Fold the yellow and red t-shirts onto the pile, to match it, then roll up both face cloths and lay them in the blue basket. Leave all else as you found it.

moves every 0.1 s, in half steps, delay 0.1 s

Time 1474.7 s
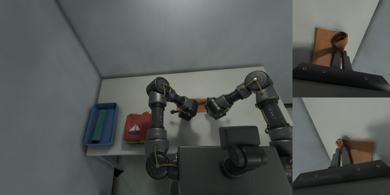C556 R576762405496563578497578437007e615671370 L536762405510562578503422563006e493673376

R499506488 L500506490
R499506486502498500500 L499506488
R499506486 L498506488
R499506488500500500500 L499504488
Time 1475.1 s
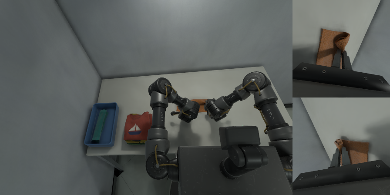C556 R576763403496562578497578438007e613672370 L536763403510562578503422562006e495675376

R499504488 L499504488e522496497
R499502486 L499502488e526492497
L498500492e516490497
Le510496498
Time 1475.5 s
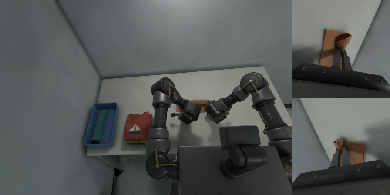C556 R575764400496563578497578437007e611673370 L536764401510562578503422562006e499674375

L500500500
hold
hold
L501498504498500500505
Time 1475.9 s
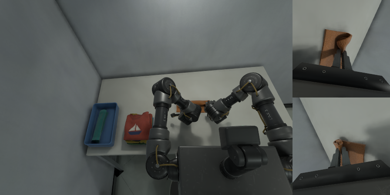C556 R575764400496563578497578437007e610673370 L536764401510562578503422562006e500674375

L500494508498500498508
L500492508498500498500
L499494504498500500507
L500494502498500500500
